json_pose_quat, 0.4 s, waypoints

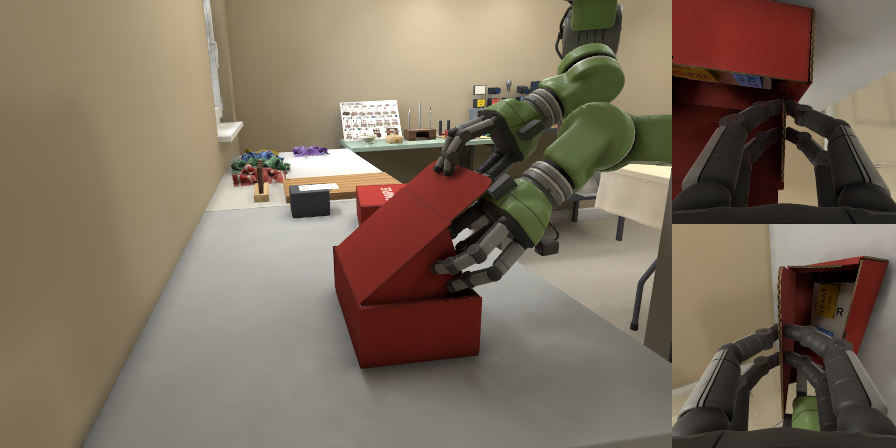R 410 -36 220, 86 -1 -51, -51 -1 -86, 0, tips 18 -7 146, 18 6 144, -18 6 146, -18 -8 144. L 464 98 117, 78 0 -63, -6 99 -8, 0, tips 18 6 146, 18 -6 146, -18 -7 146, -18 6 146. Base. Camera 674 624 346, -13 -95 -28, -99 14 -4
{"right": {"position": [0.410, -0.036, 0.220], "rotation": [0.346, -0.615, 0.615, -0.352], "gripper": 0.000, "thumb": [0.018, -0.007, 0.146], "index": [0.018, 0.006, 0.144], "middle": [-0.018, 0.006, 0.146], "ring": [-0.018, -0.008, 0.144]}, "left": {"position": [0.464, 0.098, 0.117], "rotation": [0.429, -0.046, 0.902, -0.021], "gripper": 0.000, "thumb": [0.018, 0.006, 0.146], "index": [0.018, -0.006, 0.146], "middle": [-0.018, -0.007, 0.146], "ring": [-0.018, 0.006, 0.146]}, "base": [0.000, 0.000, 0.000]}

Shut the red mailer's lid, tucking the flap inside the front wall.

{"right": {"position": [0.410, -0.037, 0.221], "rotation": [0.349, -0.612, 0.617, -0.351], "thumb": [0.018, 0.014, 0.133], "index": [0.018, -0.018, 0.130], "middle": [-0.018, -0.025, 0.125], "ring": [-0.018, 0.017, 0.130]}, "left": {"position": [0.459, 0.102, 0.116], "rotation": [0.443, -0.029, 0.896, -0.014], "thumb": [0.018, 0.007, 0.146], "index": [0.018, -0.007, 0.146], "middle": [-0.018, -0.008, 0.146], "ring": [-0.018, 0.007, 0.146]}}
